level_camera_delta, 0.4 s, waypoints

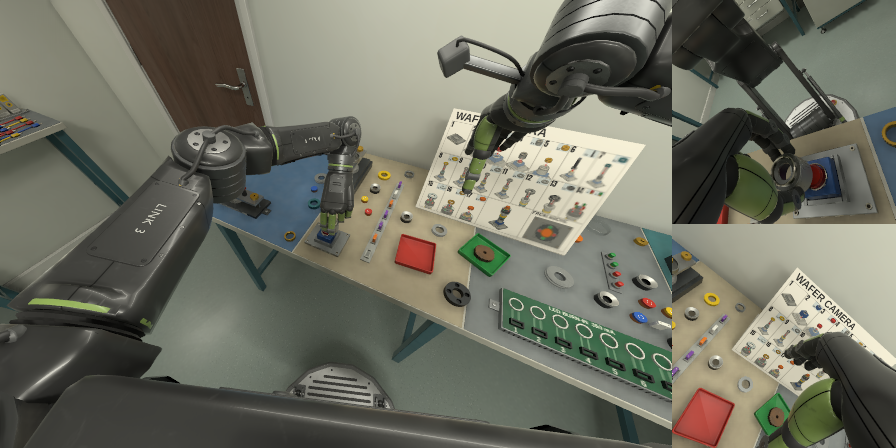R 238 240 328, 0 100 0, 42 0 91, 96, tips 15 -12 123, 21 106 124, 4 106 125, -13 107 122, -28 104 102. L -14 458 383, -1 100 -1, 14 1 99, 33, tips 15 -23 124, 24 -70 125, 5 -71 125, -10 -43 56, -22 -42 51. Base. Head 6 50. Camera 546, 0 77 63, 100 0 0

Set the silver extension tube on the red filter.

R501500500500500500500t500500500i500500500m500500500r500500500l500500500 L494504503501500504485t501483496i499509498m501508497r500501500l500500500 B500500500
